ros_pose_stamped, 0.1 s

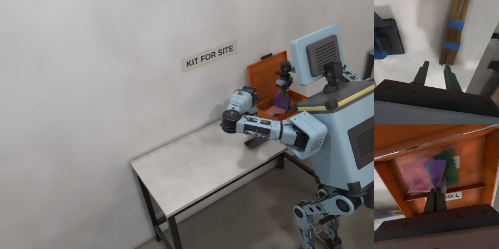R 593 -177 144, -1 2 -100, 5 -100 -2, 3. L 484 221 148, 1 1 -100, -100 8 -1, 37. Base. Camera -707 1183 1213, 75 -34 -56, -49 -86 -13
right_pose: {position: {x: 0.5935, y: -0.1769, z: 0.1435}, orientation: {x: -1.000, y: -0.024, z: 0.003, w: 0.010}}
right_gripper: {position: 0.0029}
left_pose: {position: {x: 0.4844, y: 0.2211, z: 0.1483}, orientation: {x: -0.679, y: 0.734, z: 0.002, w: 0.006}}
left_gripper: {position: 0.0372}
base: {forward: 0.0000, left: 0.0000, turn_left: 0.000}

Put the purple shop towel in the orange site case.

right_pose: {position: {x: 0.5935, y: -0.1826, z: 0.1325}, orientation: {x: -0.999, y: -0.024, z: 0.002, w: 0.024}}
right_gripper: {position: 0.0000}
base: {forward: -0.0001, left: 0.0000, turn_left: 0.000}
